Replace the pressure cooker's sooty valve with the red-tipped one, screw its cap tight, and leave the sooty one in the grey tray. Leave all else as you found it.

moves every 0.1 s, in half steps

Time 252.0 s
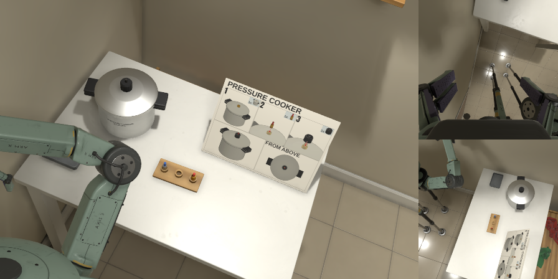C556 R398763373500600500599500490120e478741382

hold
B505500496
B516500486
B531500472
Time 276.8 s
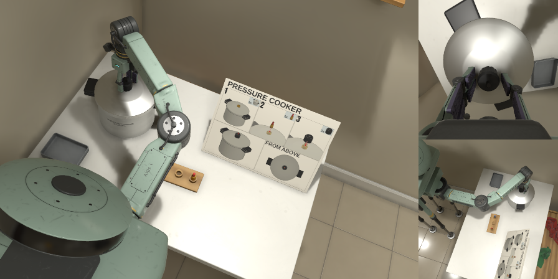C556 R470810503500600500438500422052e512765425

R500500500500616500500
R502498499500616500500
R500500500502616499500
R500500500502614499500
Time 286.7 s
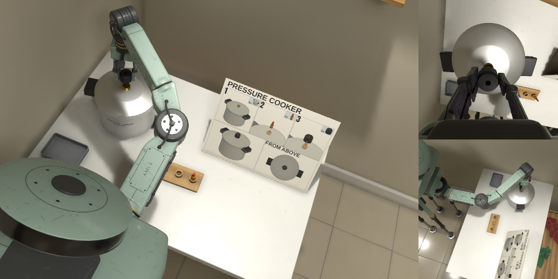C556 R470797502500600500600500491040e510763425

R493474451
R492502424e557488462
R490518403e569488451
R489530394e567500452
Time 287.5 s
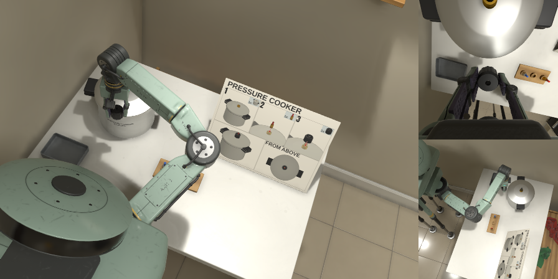C556 R466807466500600501600500491040e534764408

R492592440
R494600453
R496604463
R496608477
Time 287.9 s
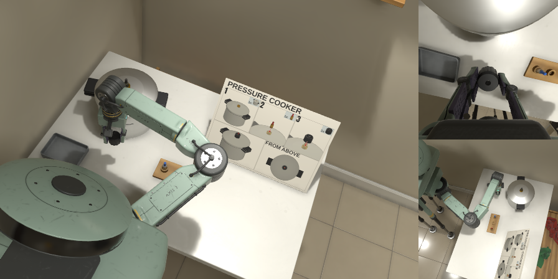C556 R465828455500600500600500491040e540774405

R499604489
R499596494
R499580498
R500554500
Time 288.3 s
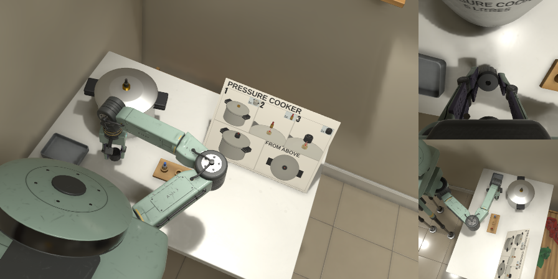C556 R464849453500600500600500491040e541784405

R500536500
R500516500
R500504500
hold
hold
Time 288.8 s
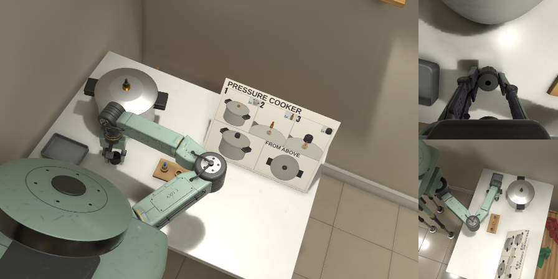C556 R464854453500600500600500491040e541786405

R500502500500498500516
hold
R500500500
R500496500500502500500
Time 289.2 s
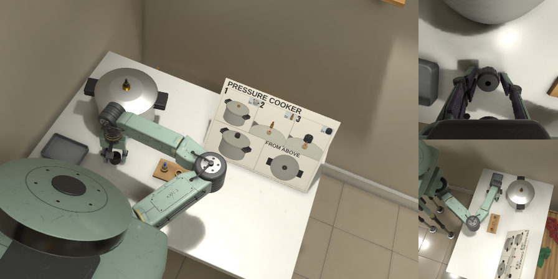C556 R464854453500600500600500492051e541786405

R500484500
R500468500
R500440500
R501414502
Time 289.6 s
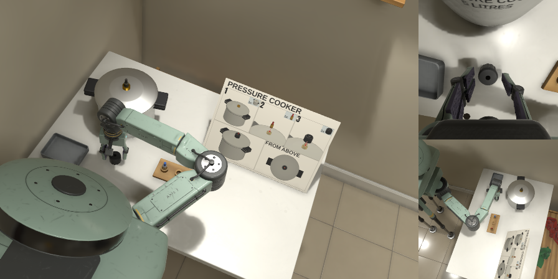C556 R464849453500600500600500491056e541782405

R501398506
R502396512500500500480
R502398524
R504400537
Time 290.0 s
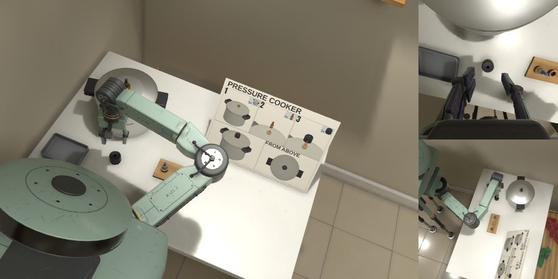C556 R465824456500600501600500491052e539771404

R505406550
R507412562
R509426578
R510442593
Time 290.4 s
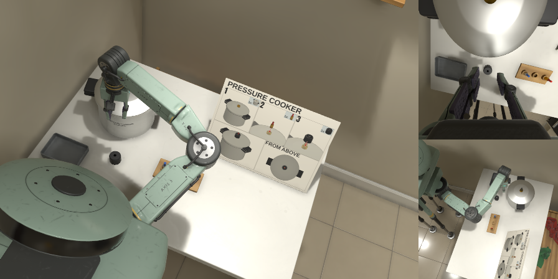C556 R466804470499600500600501491036e532763410

R512464601
R512480605
R512486603
R510488597
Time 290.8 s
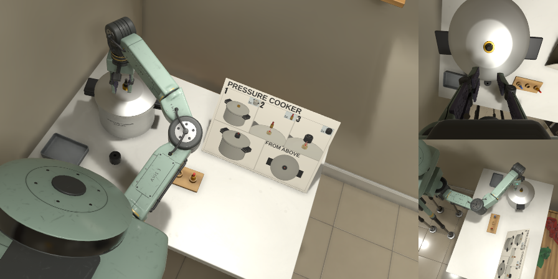C556 R469798492499600499600501491036e518761420

R508492573
R506496547
R505500522
hold
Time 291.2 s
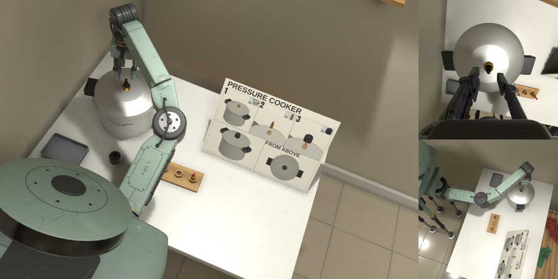C556 R470797503499600500600501491036e509761425

hold
R500500500
R498502501
R498510501
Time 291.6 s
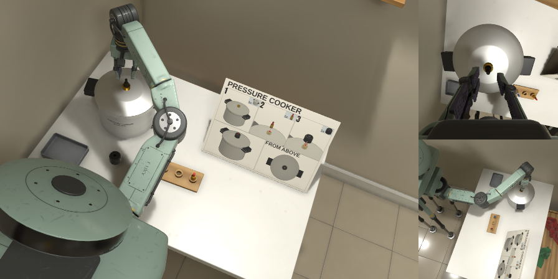C556 R470797503500600500600500491036e509761425

R500522500
R503538501
R500548500
R498540501
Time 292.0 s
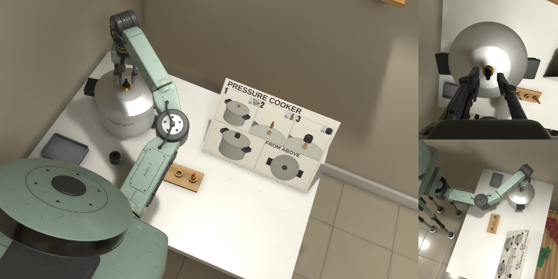C556 R470805503500600500600500491036e511764425

R500528500500500500464
R502514499
R500504500500498500500
hold
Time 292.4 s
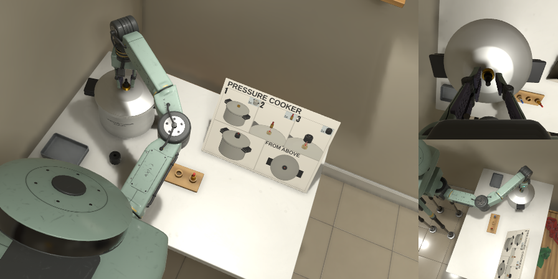C556 R470808503500600500600500492026e512766425

R500500500
hold
hold
hold
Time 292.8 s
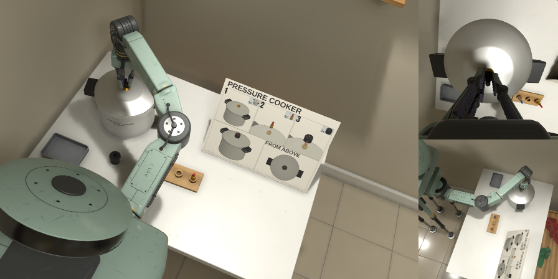C556 R470808503500600500600500492014e512766425

hold
R500486500
R500470500
R494454494
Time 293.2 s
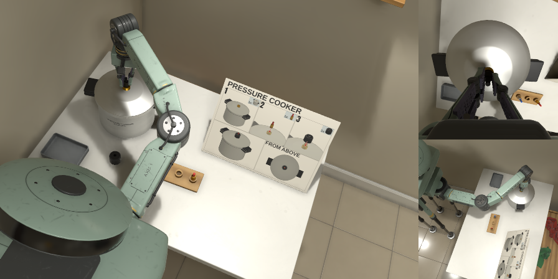C556 R470805503500600501600500492014e512765425

R485450485
R466468468
R446494452
R434508438
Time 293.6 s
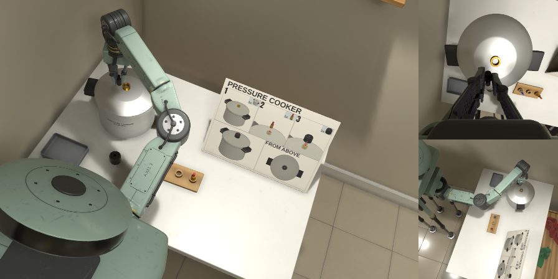C556 R463799496500600501600500492014e512761424

R425514432
R426522433
R428532432
R434544438
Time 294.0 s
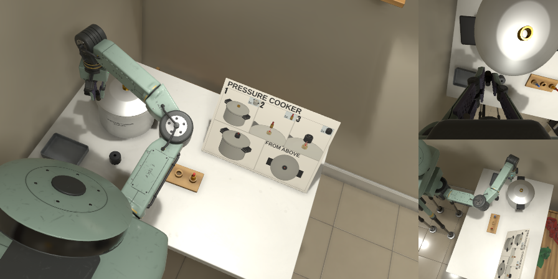C556 R447804481500600501600500492014e514762423

R435554440
R438564443
R443570447498500501500
R444572449
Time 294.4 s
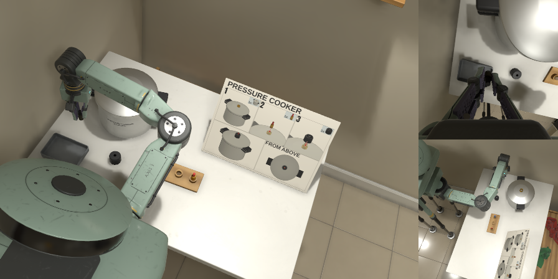C556 R434817469500600500600500492014e512766425

R445572450
R449568453
R452562455
R466544468
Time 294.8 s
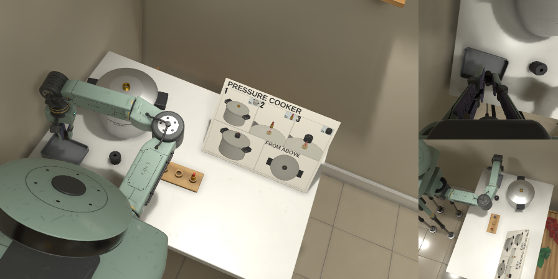C556 R422832458500600500600500492014e508772429

R479528479
R491512491
hold
hold
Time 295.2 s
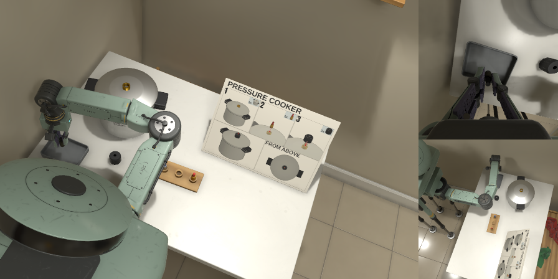C556 R419836456500600500600500492014e506774430

hold
R501508506
R500518509
R499534510
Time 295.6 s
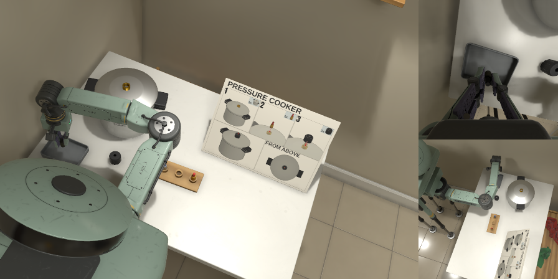C556 R420838456500600500600500492014e506775430

R500546509
R500548504
R499540503
R500528500
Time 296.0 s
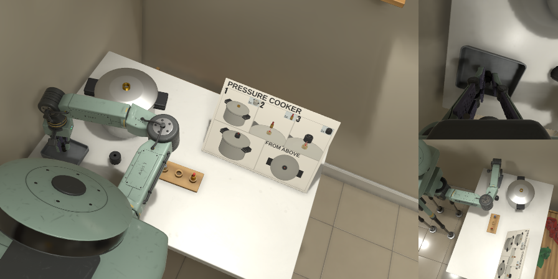C556 R419849458500600500600500492014e505780431

R500518500
R500510500
hold
hold
R502500499500500500514
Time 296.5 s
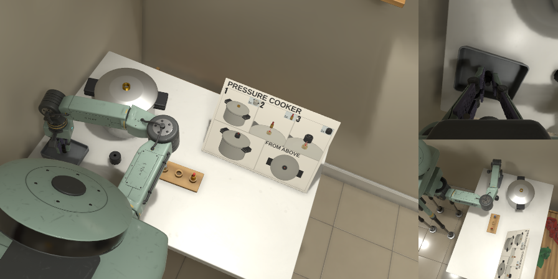C556 R419850458500600500600500492014e505781431

R500500500500498500500
R500500500
R500498500500502500500
R500486500500502500500
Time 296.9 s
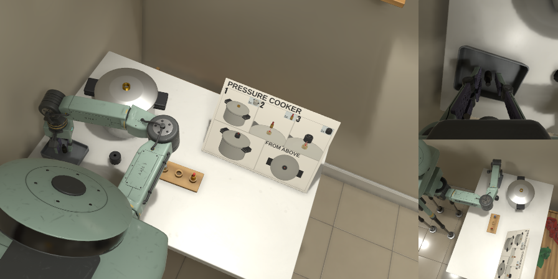C556 R419850458500600500600500492028e506781431

R500470500
R502448499
R506432499500502500506
R525440495499512498500
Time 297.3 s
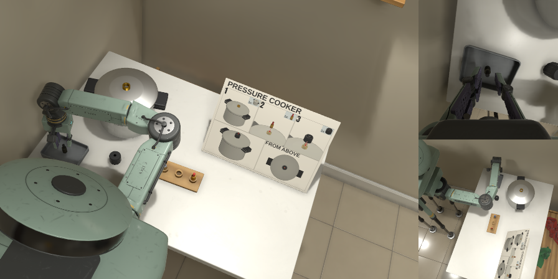C556 R420840458500600500600500491029e506776430

R545462491499522498500
R573480487500534500500
R592490484500544500500
R603492480500548500500
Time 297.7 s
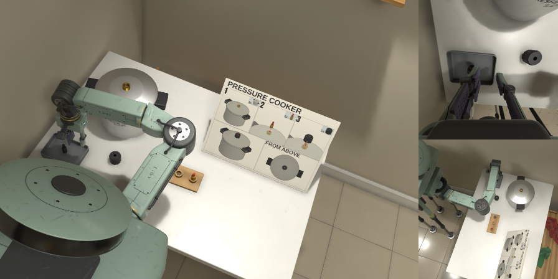C556 R435834455500600500594500467034e519771422

R603494480498548501500
R601494481498548501500
R601494481499548498500
R603494480499548498500
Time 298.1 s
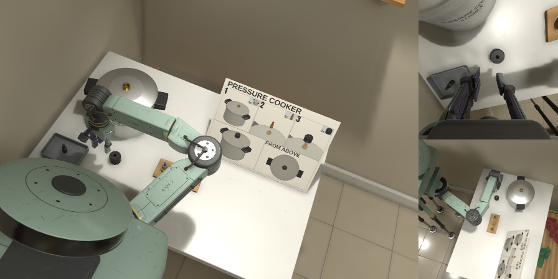C556 R458832451500600500576501435034e537769406

R601494481499548498500
R601494481499548498500
R601494481497546499500
R601494481500548500500
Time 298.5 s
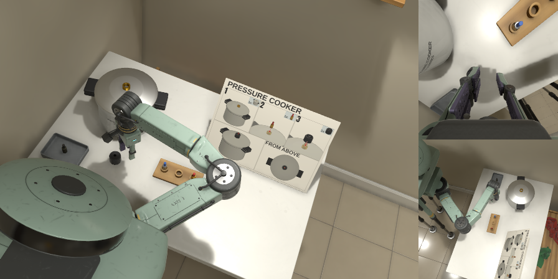C556 R477831447500600500552500414034e549768388

R601492481500548500500e537502413
R603492480499548498500
R604494481499548498500
R604494481499548498500
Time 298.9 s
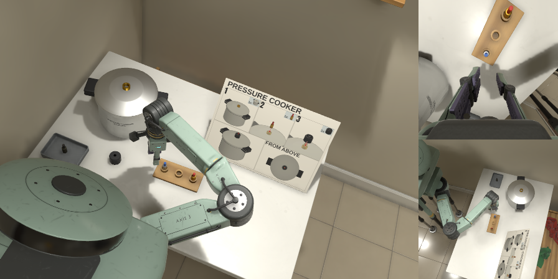C556 R500830443500600500517500401034e556768369

R601494481499548498500
R599494480500548500500
R593500483500546500500
R575518486499546498500
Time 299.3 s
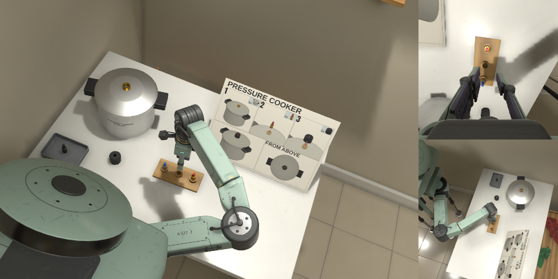C556 R525828438499600500476500403034e558768354

R551534490499542498500
R529538495499530498500
R511530499502518499500
R500516500502508499500
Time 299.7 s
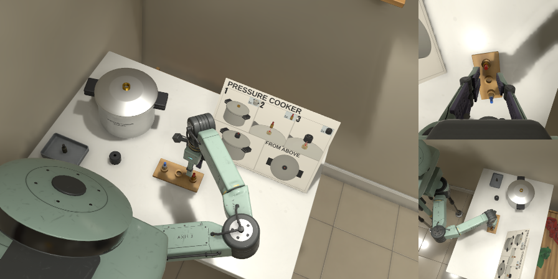C556 R533835437500600499454499411034e559770350

hold
hold
hold
R509506500
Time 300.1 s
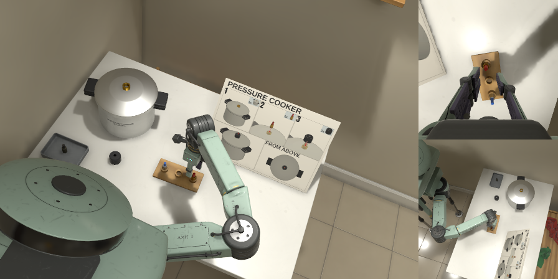C556 R533836437500600500452500412034e559770350

R517516502
R513536502
R503552501
R500552500
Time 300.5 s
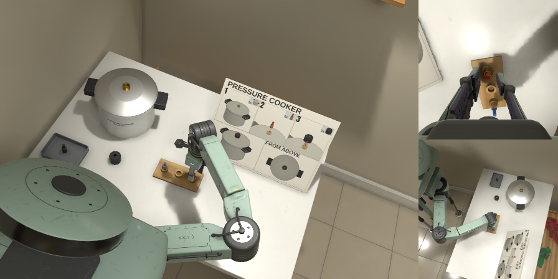C556 R535844437500600500453500412034e560774350

R500538500500500500466
R500518500
hold
hold
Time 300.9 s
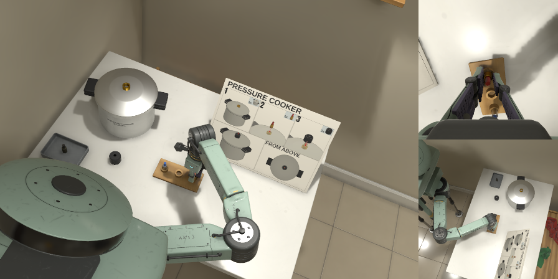C556 R535849437500600500453500412015e560776351

hold
hold
R500486500
R500468500
